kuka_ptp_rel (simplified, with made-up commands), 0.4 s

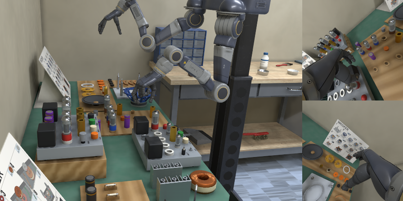R joints 11 63 23 89 -4 -115 -32, 540 -376 375, 0 0 -100, 100 0 0, 96, tips 15 -12 123, 21 106 124, 4 106 125, -13 107 122, -28 104 102. L joints 34 12 -24 112 10 -86 -6, 468 256 160, 0 0 -100, -100 0 0, 42, tips 15 -18 124, 24 -75 125, 6 -75 125, -10 -40 66, -22 -39 60. Torso joints 694. Base. Camera 774 1480 595, -25 -91 -33, -97 25 6

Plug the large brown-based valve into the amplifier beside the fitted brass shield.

R: PTP_REL {A1 0.03, A2 0.08, A3 -0.01, A4 0.01, A5 -0.01, A6 -0.09, A7 -0.01}
L: PTP_REL {A1 -10.17, A2 7.75, A3 -8.86, A4 -7.84, A5 -6.17, A6 1.75, A7 18.09}
